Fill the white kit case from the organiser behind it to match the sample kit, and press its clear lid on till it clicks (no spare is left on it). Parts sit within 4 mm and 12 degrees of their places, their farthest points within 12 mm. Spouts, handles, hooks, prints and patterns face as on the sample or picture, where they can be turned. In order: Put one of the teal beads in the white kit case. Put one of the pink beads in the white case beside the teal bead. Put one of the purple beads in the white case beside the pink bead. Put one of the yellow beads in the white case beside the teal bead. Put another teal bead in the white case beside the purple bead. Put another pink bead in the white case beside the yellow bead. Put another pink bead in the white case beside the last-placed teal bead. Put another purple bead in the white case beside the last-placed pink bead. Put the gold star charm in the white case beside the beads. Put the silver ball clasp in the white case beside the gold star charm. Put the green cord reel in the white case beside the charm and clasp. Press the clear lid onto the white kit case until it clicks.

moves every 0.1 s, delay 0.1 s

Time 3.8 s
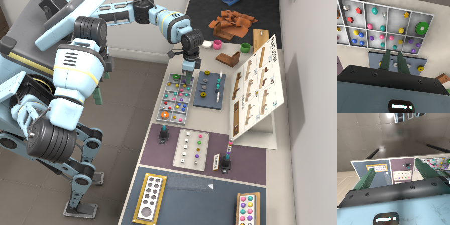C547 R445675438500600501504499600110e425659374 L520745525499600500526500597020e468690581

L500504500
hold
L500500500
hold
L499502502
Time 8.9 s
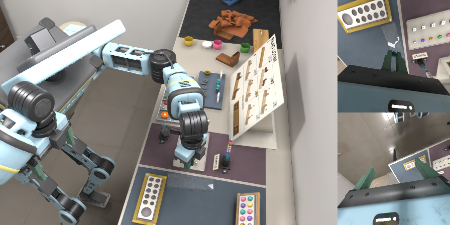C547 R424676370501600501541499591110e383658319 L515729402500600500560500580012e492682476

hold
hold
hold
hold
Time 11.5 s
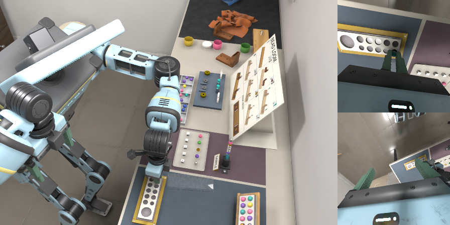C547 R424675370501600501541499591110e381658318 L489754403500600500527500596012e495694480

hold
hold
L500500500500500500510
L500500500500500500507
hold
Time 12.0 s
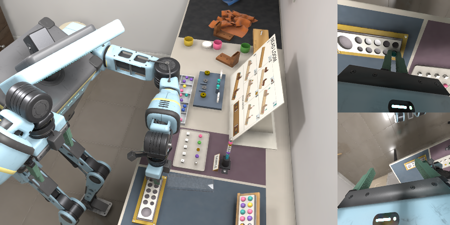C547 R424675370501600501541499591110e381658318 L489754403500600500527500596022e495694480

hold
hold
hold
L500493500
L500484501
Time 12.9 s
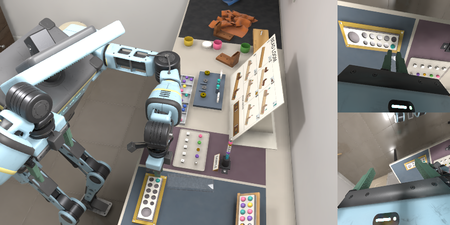C547 R424675370501600501541499591110e382659318 L491741405500600500527500596005e495688481

L532470530501498500500
L539483536500498500500e507490535
L540493541500498500500
L538497543500498500500
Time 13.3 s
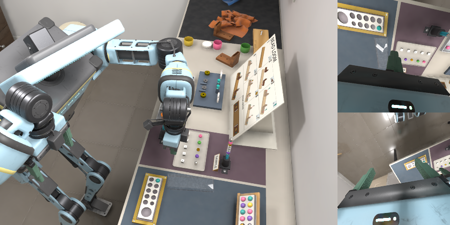C547 R424675370501600501541499591110e381658318 L507729421500600500524500597000e498681497

L534501547
L530500549500498500500
L522500553e499501545
L512500555501498499500e494499551
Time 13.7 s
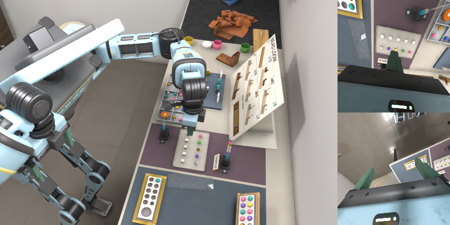C547 R424675370501600501541499591110e381658318 L519729440500600500522500598000e499683512

L497502556501497499500
L487504554
L481516552501499501500
L481523545
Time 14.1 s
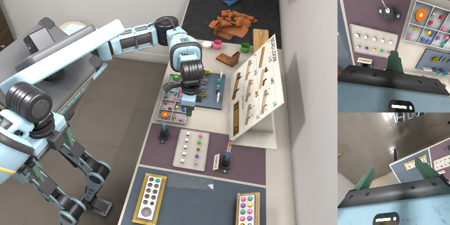C547 R424676370501600501541499591110e381658318 L515732467501600501519499598000e493685540

L485532531
L492536518500499500500
L497531508e495509510
L499522502
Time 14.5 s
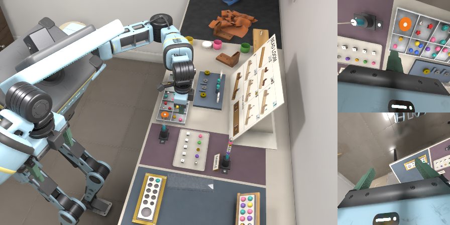C547 R424675370501600501541499591110e381658318 L510745477500600501518499598000e488690550

L499511500
hold
hold
hold
L500502499
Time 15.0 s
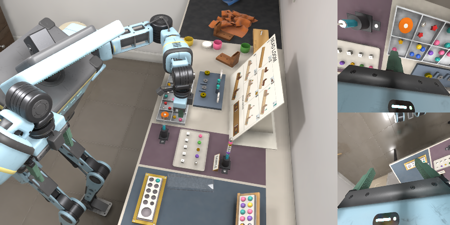C547 R424675370501600501541499591110e381658318 L510749477500600501518499598000e488692550

L499505499
L499507499
L499507499
L500507500
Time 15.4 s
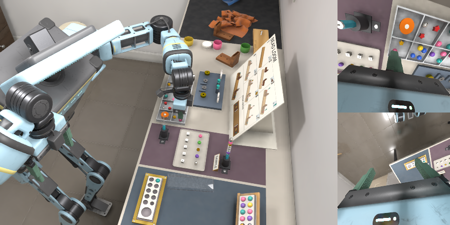C547 R424675370501600501541499591110e382658318 L510752477500600501518499598000e488693550

L500507500
L500505502
L501502505
L501501507
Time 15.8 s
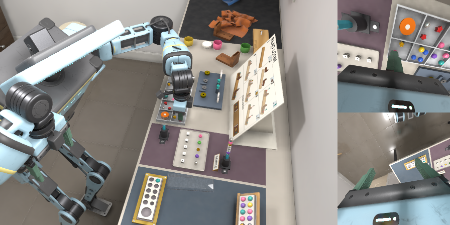C547 R424675370501600501541499591110e382658318 L510753477500600501518499598000e488694550

L502501508
L501501507
L501501505
L500498502
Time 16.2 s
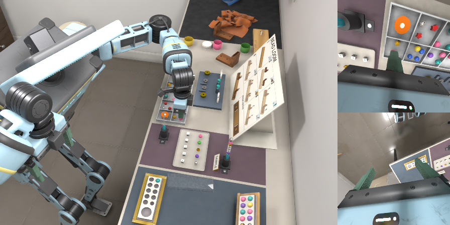C547 R424675370501600501541499591110e382658318 L510753480500600501518499598000e486694553

L500496501
L500495499
L500497498500500500520
L500499497
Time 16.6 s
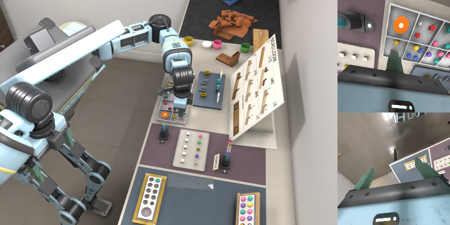C547 R424675370501600501541499591110e381658318 L510752480500600501518499598002e487693553

hold
L500500499
hold
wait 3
L499502500
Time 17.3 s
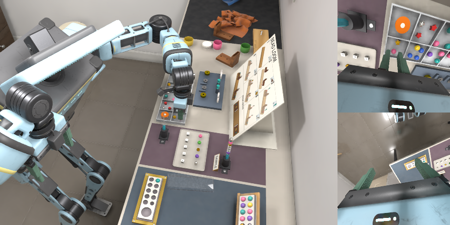C547 R424675370501600501541499591110e381658318 L510752479500600501518499598020e487693552

L499504500
L500508500
L500511500
L500508500
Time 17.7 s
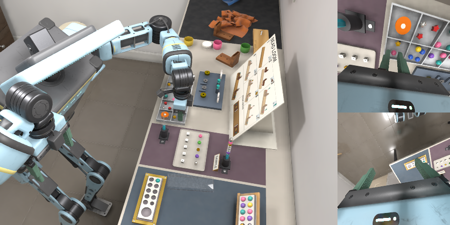C547 R424675370501600501541499591110e381658318 L510755479500600501518499598020e487695552

hold
hold
L500499500500500500490
hold
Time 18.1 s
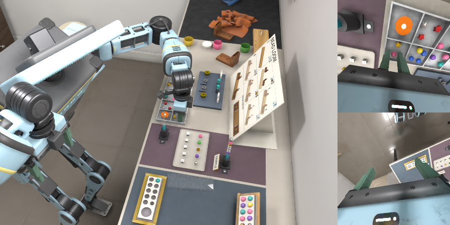C547 R424675370501600501541499591110e382658318 L510756479500600501518499598019e487695552

L500500500
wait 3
L500491500
L500481500
L501470499e501486499
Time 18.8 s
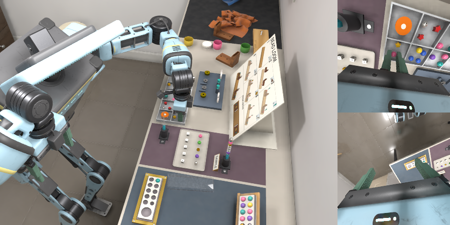C547 R424675370501600501541499591110e381658318 L510754479500600501518499598014e487694552

L503463495500501500500
L509457485500502500500
L517458474500503500500
L525470462501505500500
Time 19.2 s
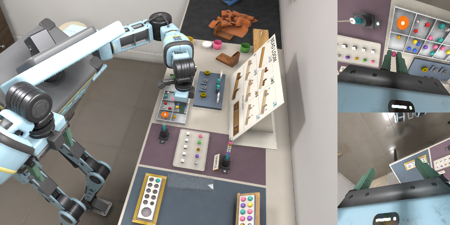C547 R424675370501600501541499591110e382659318 L513736475500600500520499598014e491687546

L529483454500506500500e519489450
L529492449500507500500e516491446
L524497447500507499500
L507500446500507499500
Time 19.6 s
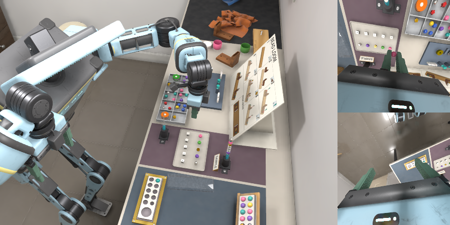C547 R424675370501600501541499591110e382658318 L526729455500600501529499596014e498683522

L489501446499507499500
L472501452499506499500e501499465
L459501461499506500500e500496471
L452500466500507500500
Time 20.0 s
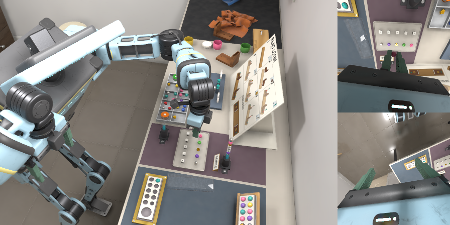C547 R424676370501600501541499591110e382659318 L519729433501600501538499592014e499682505

L451500467500507500500
L452502466500506500500
L453507465500506501500
L457516466e493506466
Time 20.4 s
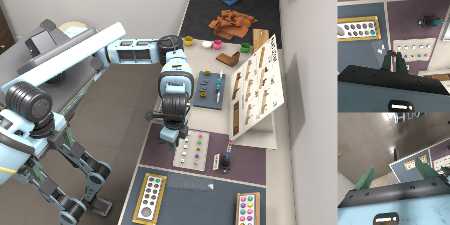C547 R424675370501600501541499591110e382659318 L498730417501600501547498588014e498682491

L463526469499502501500e492508467
L475535478
L486539488
L494532495
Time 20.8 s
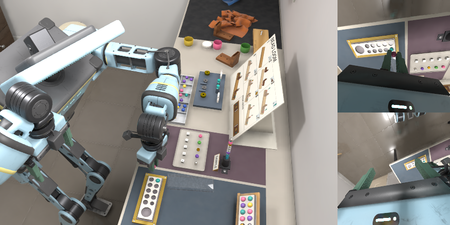C547 R424676370501600501541499591110e382658318 L485740406501600501550499587014e496686482

L498522499500501500500
L500511500
hold
hold
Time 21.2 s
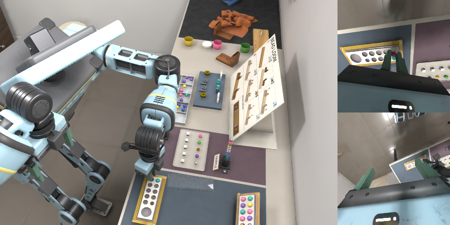C547 R424675370501600501541499591110e382658318 L483750405500600501551499586014e495692480

hold
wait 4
L500502501
L500505501
L500509500
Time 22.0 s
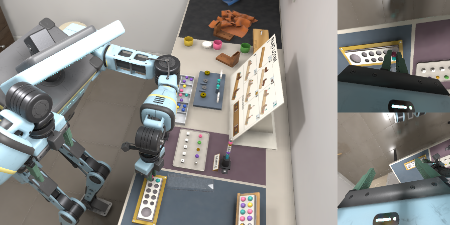C547 R424675370501600501541499591110e382658318 L483751405500600501551499586014e495693480

L500510500
L500507500
hold
hold
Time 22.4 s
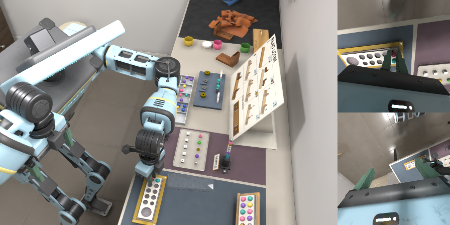C547 R424675370501600501541499591110e382658318 L483754405500600501551499586014e495694480

hold
L500500500500500500510
L500500500500500500506
hold
hold
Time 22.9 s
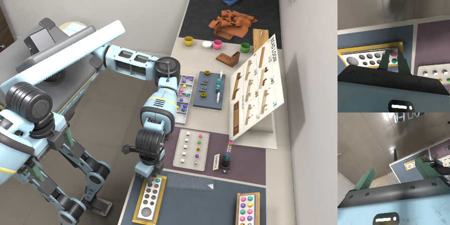C547 R424675370501600501541499591110e382658318 L483754405500600501551499586020e495694480

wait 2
L500493500
L501484501
L502471503500501500500
L505462506500503500500e502477507
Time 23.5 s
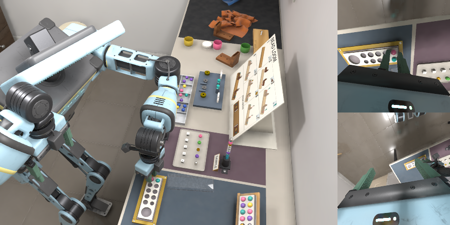C547 R424675370501600501541499591110e382658318 L483751405500600501551499586020e495693481

L514458518500509500500
L525460530500515500500
L534471540500519500500
L537484547500521500500e507493546
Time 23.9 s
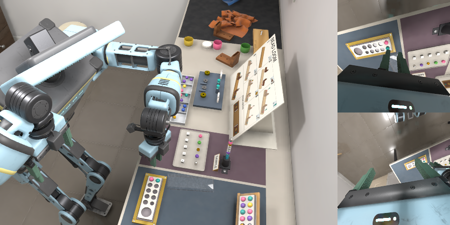C547 R424675370501600501541499591110e382659318 L491732415501600500564500576020e498683494

L537493551500522500500
L534497552500522500500
L528501556501522500500
L524499558501522500500
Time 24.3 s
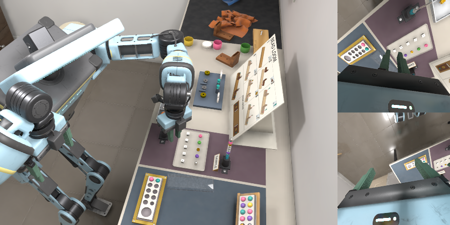C547 R424676370501600501541499591110e381658318 L506729438500600500586500551020e499684517

L520500560501522500500e491503553
L517500561501522500500e486501555
L512500562501522500500
L507500562500522499500
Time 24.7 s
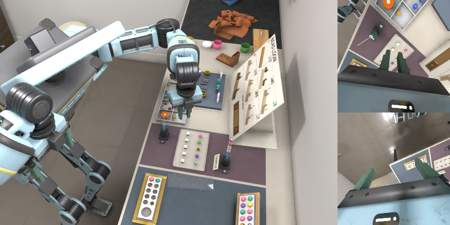C547 R424675370501600501541499591110e381658318 L514729465500600500598500520020e493685541

L501505562501522500500
L497507561501521500500
L495516558501515500500
L495526552501509500500
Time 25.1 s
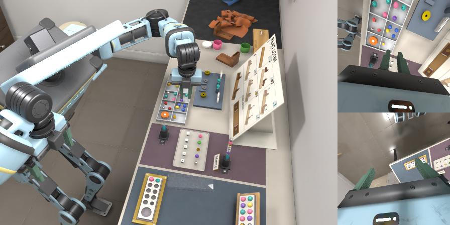C547 R424675370501600501541499591110e381658318 L514731489500600501600500492020e483688558

L496535538
L498539522500502500500
L499533509
L500523503
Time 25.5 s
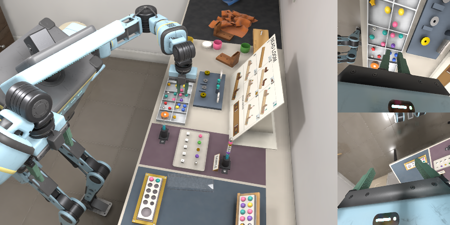C547 R424675370501600501541499591110e382658318 L512747507500600501598500482020e470693571

L500512501500500500500
L500504500
hold
hold
